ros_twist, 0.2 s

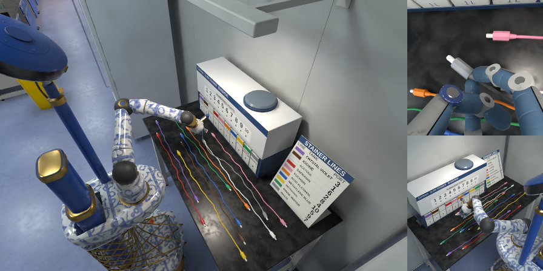R 564 198 908, 49 29 -83, -35 -80 -48, 14, tips 0 28 100, 9 1 144, -9 1 144. Base. Camera 114 -739 1892, 31 64 -70, 88 -47 -3

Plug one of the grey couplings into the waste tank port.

twist: {linear: {x: 0.002, y: -0.231, z: 0.006}, angular: {x: 0.04, y: -0.01, z: -0.51}}
gripper: {position: 0.000}
thumb: {thumb_x: 0.000, thumb_y: 0.000, thumb_z: 0.000}
index: {index_x: 0.000, index_y: 0.000, index_z: 0.000}
middle: {middle_x: 0.000, middle_y: 0.000, middle_z: 0.000}
cmd_vel: {linear: {x: 0.000, y: 0.000}, angular: {z: 0.00}}
